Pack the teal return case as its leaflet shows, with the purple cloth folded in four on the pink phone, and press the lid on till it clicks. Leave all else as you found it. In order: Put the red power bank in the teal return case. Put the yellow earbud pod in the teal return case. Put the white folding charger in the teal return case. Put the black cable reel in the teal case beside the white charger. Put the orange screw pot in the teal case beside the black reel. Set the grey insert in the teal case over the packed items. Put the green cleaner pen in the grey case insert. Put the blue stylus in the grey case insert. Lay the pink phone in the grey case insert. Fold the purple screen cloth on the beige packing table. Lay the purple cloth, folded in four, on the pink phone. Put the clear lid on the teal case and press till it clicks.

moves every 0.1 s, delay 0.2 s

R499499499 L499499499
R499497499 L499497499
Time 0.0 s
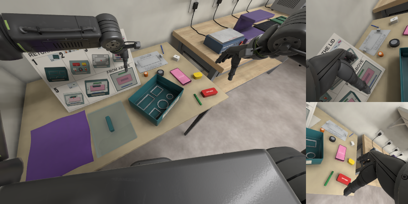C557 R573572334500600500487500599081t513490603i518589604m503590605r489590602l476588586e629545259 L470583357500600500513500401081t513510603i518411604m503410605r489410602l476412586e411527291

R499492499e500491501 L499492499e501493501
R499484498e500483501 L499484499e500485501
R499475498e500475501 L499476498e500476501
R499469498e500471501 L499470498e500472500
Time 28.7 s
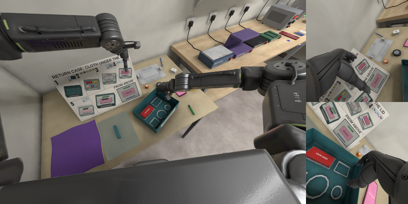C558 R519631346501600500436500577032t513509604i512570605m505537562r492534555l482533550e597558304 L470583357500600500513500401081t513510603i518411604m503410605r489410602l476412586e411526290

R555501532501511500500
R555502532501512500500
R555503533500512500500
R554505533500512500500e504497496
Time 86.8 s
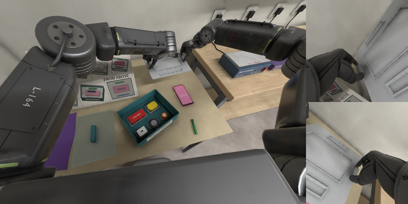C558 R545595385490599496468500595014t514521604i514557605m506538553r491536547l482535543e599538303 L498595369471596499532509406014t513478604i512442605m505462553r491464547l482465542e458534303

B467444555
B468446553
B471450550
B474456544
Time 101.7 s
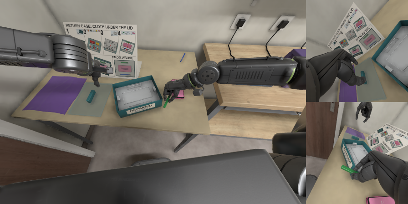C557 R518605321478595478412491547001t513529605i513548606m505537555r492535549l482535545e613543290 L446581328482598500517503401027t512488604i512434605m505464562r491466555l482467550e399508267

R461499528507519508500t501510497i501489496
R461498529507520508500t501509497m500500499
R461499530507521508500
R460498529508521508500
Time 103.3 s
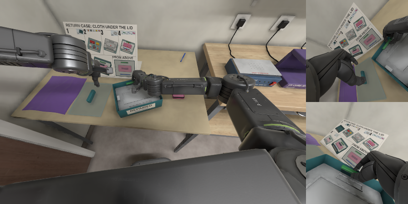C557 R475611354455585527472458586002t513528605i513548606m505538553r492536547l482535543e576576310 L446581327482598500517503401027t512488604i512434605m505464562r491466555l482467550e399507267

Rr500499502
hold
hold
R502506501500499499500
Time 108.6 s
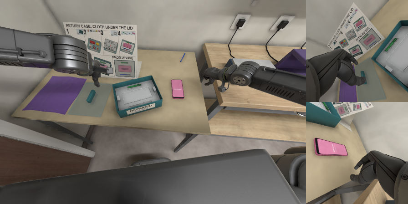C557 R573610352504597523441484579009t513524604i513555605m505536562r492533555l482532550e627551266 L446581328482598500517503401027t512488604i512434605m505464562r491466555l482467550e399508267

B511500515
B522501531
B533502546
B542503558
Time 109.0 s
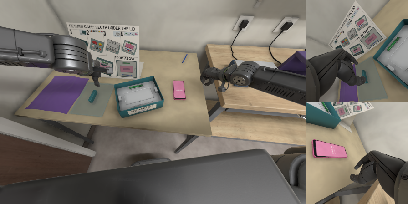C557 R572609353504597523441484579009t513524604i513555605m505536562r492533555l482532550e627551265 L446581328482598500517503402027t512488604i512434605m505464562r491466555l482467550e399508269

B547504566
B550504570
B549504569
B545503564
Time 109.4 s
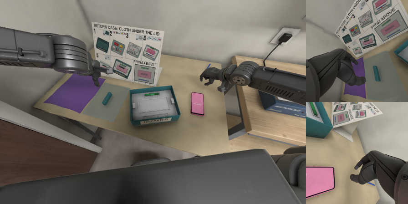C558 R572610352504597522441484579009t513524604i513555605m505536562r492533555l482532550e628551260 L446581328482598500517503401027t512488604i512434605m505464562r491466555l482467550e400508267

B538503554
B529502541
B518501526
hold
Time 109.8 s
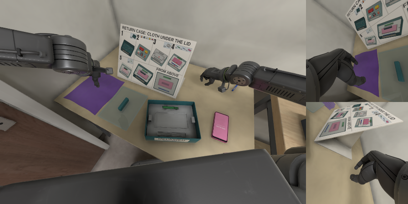C558 R573610352504597522441484579009t513524604i513555605m505536562r492533555l482532550e628551261 L446581327482598500517503401027t512488604i512434605m505464562r491466555l482467550e400508266

R500498497500500500500
hold
hold
R499501502
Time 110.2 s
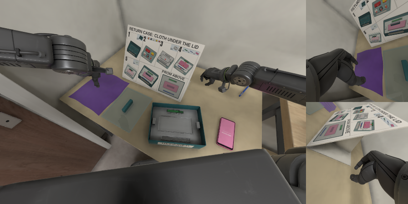C557 R573609352504597522441484579009t513524604i513555605m505536562r492533555l482532550e627551266 L446581327482598500517503401027t512488604i512434605m505464562r491466555l482467550e398508267

hold
hold
hold
R500487498t500497500i500504500
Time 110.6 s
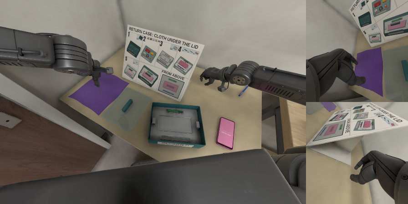C558 R572610352504597522441485579009t513524604i513555605m505536562r492533555l482532550e627551266 L446581328482598500517503401027t512488604i512434605m505464562r491466555l482467550e399508267

R501477499
R509471500500500499500
R520474500500499498500
R536486500500499496500t500499500
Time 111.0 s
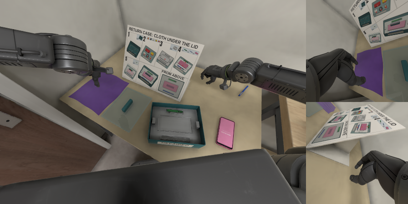C557 R573605352504597522441484579013t513522604i513558605m505536562r492533555l482532550e627551265 L446581328482598500517503401027t512488604i512434605m505464562r491466555l482467550e398508267

R548499500500499495500
R556508501500499494500
R558511501500499494500
R559511501500499494500
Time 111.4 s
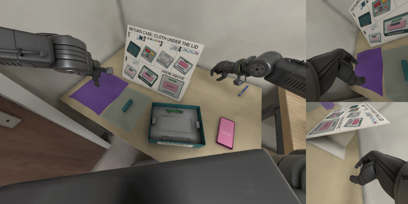C557 R586601353508597522440487579014t513521604i513558605m505536562r492533555l482532550e629550260 L446581328482598500517503401027t512488604i512434605m505464562r491466555l482467550e398508268

R559511501500499494500
R559511501500498493500
R558511501500498493500
R558511500500498493500
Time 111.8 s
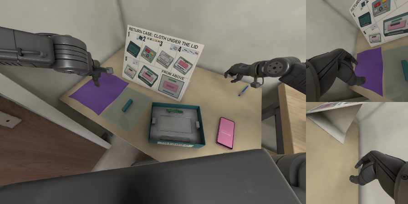C557 R608605354514597522438492578014t513521604i513558605m505536562r492533555l482532550e630551256 L446581328482598500517503401027t512488604i512434605m505464562r491466555l482467550e398508267

R558510501500499493500
R557511501500499493500
R553513501500499494500
R539518500500499495500
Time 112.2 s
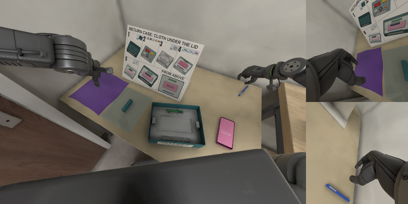C557 R629610354521595522436497576014t513521604i513558605m505536562r492533555l482532550e630551256 L446581328482598500517503401027t512488604i512434605m505464562r491466555l482467550e398508267

R522522499
R509519499
R502511499
hold
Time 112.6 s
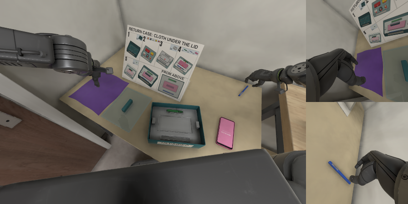C557 R642616355525594522435500576014t513521604i513558605m505536562r492533555l482532550e628552261 L446581328482598500517503401027t512488604i512434605m505464562r491466555l482467550e398508267

hold
hold
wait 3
R498498499
hold
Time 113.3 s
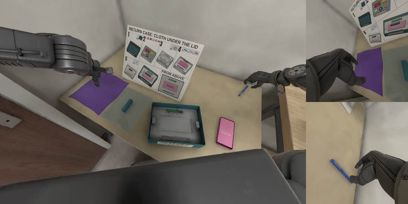C557 R642619355526594522435500576014t513521604i513558605m505536562r492533555l482532550e628552262 L446581328482598500517503401027t512488604i512434605m505464562r491466555l482467550e398508267

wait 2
R500510499
R501520500501500500500
R501524500
R500520500
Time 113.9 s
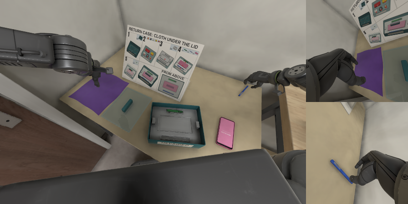C557 R642619355526594522435500576014t513521604i513558605m505536562r492533555l482532550e628553262 L446581328482598500517503401027t512488604i512434605m505464562r491466555l482467550e398508267

R500516499
R499514498
R499509498
hold
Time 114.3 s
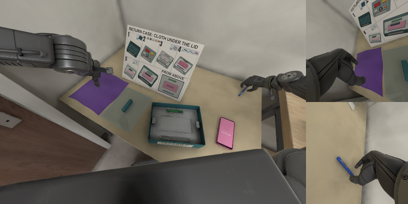C557 R643627355526594523435499576014t513521604i513558605m505536562r492533555l482532550e627554265 L446581328482598500517503401027t512488604i512434605m505464562r491466555l482467550e398508267

hold
hold
Rt500502500i500497500
Rt500505500i500495500
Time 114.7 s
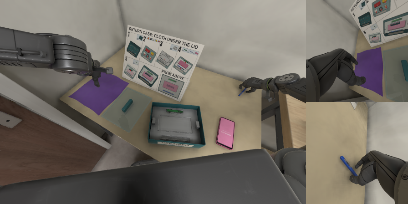C557 R643629355526594523435499576014t512521604i513558605m505536562r492533555l482532550e627555266 L446581328482598500517503401027t512488604i512434605m505464562r491466555l482467550e398508268

hold
Rt500504500i500494500
Rt500504500i500494500
Rt501504500i501493500
Rt500504500i501492499
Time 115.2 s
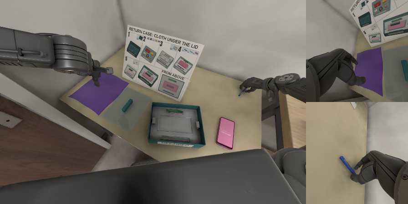C557 R643629355526594523435499576007t512525604i512555606m505536562r492533555l482532550e627555266 L446581328482598500517503401027t512488604i512434605m505464562r491466555l482467550e399508268

Rt500504500i501491499
Rt500504500i501492499
Rt500504500i501493499
Rt500504499i501494498
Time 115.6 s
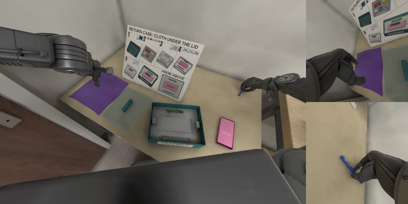C557 R643629355526594523435499576000t513530605i513549606m505536562r492533555l482532550e627555266 L446581328482598500517503401027t512488604i512434605m505464562r491466555l482467550e399508268

Rt501508497i502490496m500500498r500500498l501501498
R500499499t501509496i502489495m500500497
R500489499t501510497i502488496r500500497l501500498
R499477498t501510497m500500497l500500498
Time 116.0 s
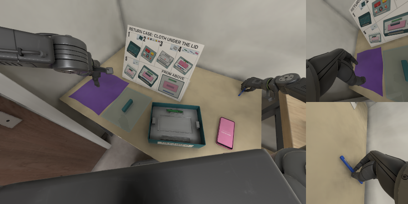C557 R643629355526594523435499576000t513531605i513547606m505536561r492534554l482533549e627555266 L446581328482598500517503401027t512488604i512434605m505464562r491466555l482467550e399508268

R495465496500497500500t501507498i501492498r500500498l500500498
R489460493500494501500t501505498i501494498m500500497r499500498l500500498
R479467486499488502500t501506498r499501499l500501499
R470479479499482503500t501507498i501493498
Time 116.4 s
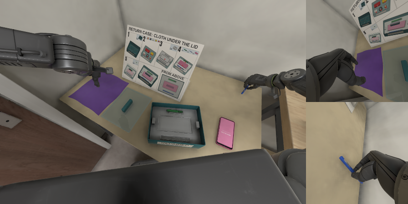C557 R642621354525594523433499575000t512530605i513546606m505536558r492533551l482533546e628553263 L446581328482598500517503401027t512488604i512434605m505464562r491466555l482467550e398508267

R463488475499478504500t501508498r500501499
R460491474499477505500t501509497i501491497m500501500r500501499
R460492473498477505500i502490496m500501499l500500499
R460492473498477504500t501510497i502489496r500501498
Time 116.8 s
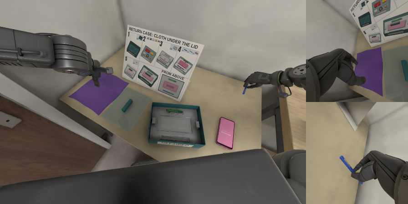C557 R631614348517595527419498559000t513530604i513547606m505536556r492534550l482534545e630551256 L446581328482598500517503401027t512488604i512434605m505464562r491466555l482467550e398508267

R460491473498476504500m500500498l500501498
R460491473499476505500m500500498r500501498
R460492473498476505500
R460492474498477505500
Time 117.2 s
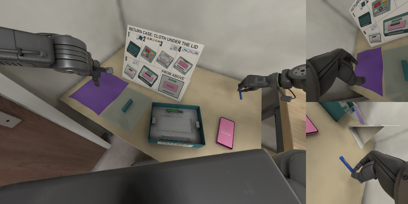C557 R617611339505596528406495534000t513531604i514546606m505537554r492535548l482535544e630551251 L446581328482598500517503401027t512488604i512434605m505464562r491466555l482467550e398508268

R460491474498476505500
R460491474499476505500e499503499
R460492474499476505500e499503501
R460492474498477505500e499502503
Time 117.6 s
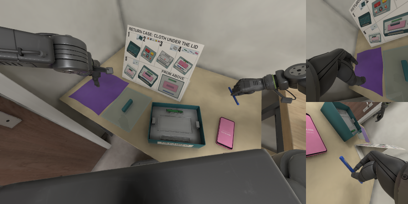C557 R603609329492596526401490506000t512531604i514546606m505537553r492536548l482535543e631550248 L446581328482598500517503401027t512488604i512434605m505464562r491466555l482467550e398508268

R459492474498477505500e498500506
R459492474498476505500e499500508
R459493474498476505500e499501510
R460494474498476505500 L499500499
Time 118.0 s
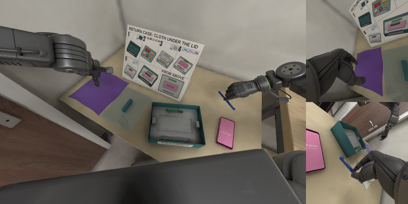C557 R589606320481596520403485479000t512531604i514546606m505537553r492536548l482535543e631551248 L446581328482598500517503401027t512488604i512434605m505464562r491466555l482467550e398508267

R460496474498476504500
R460497474498477504500
R459498475499477505500
R459499475498477505500
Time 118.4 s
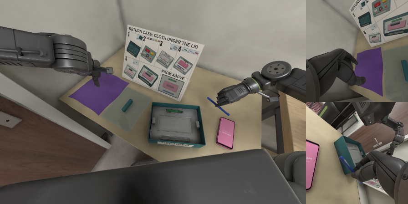C557 R575604311471595512414480452000t512531604i514546606m505537553r492536548l482535543e630551252 L446581328482598500517503401027t512488604i512434605m505464562r491466555l482467550e398508268

R460499475498477505500
R460499475498477504500
R460499475499477504500t502510497
R460499475499477504500t502509498i501491497e488502536
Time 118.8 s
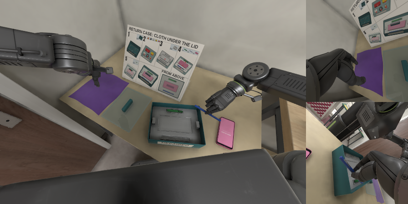C557 R560604302465594500432475431000t512531604i514546606m505537553r492536548l482535543e629551259 L446581328482598500517503401027t512488604i512434605m505464562r491466555l482467550e398508268

R460499475499477505500t502510497i501490496e485500539
R460499475499477505500i502489496
R460499475498477504500
R460500475498477504500
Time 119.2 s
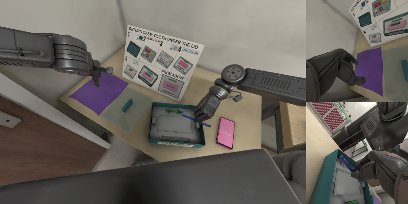C557 R546604293462592489456471415000t513531605i513546606m505537553r492536548l482535543e625552271 L446581328482598500517503401027t512488604i512434605m505464562r491466555l482467550e399508268

R463502476498478504500
R467506479499481504500
R478516486500488503500
R488524492500494502500e485510516
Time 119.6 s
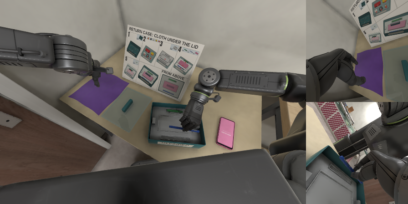C557 R532604284463589476483468407000t513531605i514546606m505537553r492536548l482535543e616554287 L446581328482598500517503401027t512488604i512434605m505464562r491466555l482467550e399508267

R496521496
R499512498
Rt502509497i501491497
R500501499t502506498i501494498m500500501
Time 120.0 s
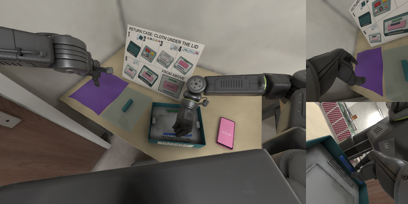C557 R528611281463588472492467406000t513531605i514546606m505537553r492536548l482535543e610557294 L446581328482598500517503401027t512488604i512434605m505464562r491466555l482467550e399508267

Rm500500502r500499501l500499501
R500500499t501506498r500499502l501499502
Rm500500502r500499502
hold
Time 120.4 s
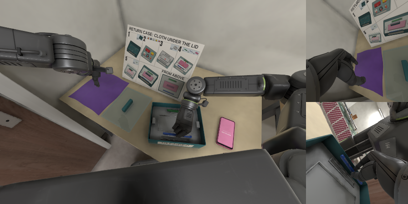C557 R528612281463589472491467406000t514530605i514547606m505537555r492535548l482535544e610558294 L446581328482598500517503401027t512488604i512434605m505464562r491466555l482467550e399508267

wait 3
R501500499
hold
hold
R500500499
hold
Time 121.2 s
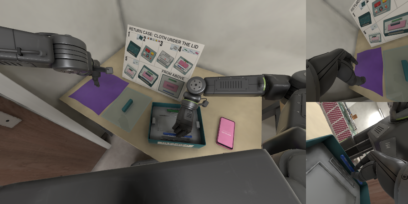C557 R528612281463589472491467406000t514530605i514547606m505537556r492535550l482534545e610558294 L446581328482598500517503401027t512488604i512434605m505464562r491466555l482467550e399508267

hold
R498506498500496499500
R497513497500493499500
R497515497
R498512498500496500500
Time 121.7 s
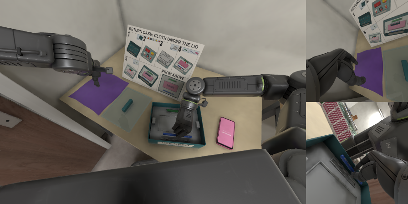C557 R528613281464589471493467406000t514530605i514547606m505537556r492535550l482534545e609558295 L446581328482598500517503401027t512488604i512434605m505464562r491466555l482467550e399508267

R499508498
R500505499
R500503499
R500502499
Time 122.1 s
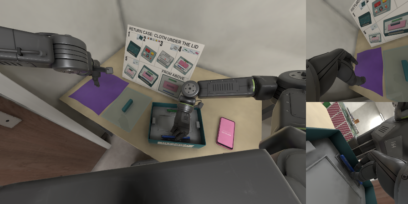C557 R527618281465589469498467406000t514530605i514547606m505537556r492535550l482534545e606560297 L446581328482598500517503401027t512488604i512434605m505464562r491466555l482467550e399508267

hold
hold
hold
R500499500500501500500t499506498m500499501r500500501l500500501
R501499501500502500500
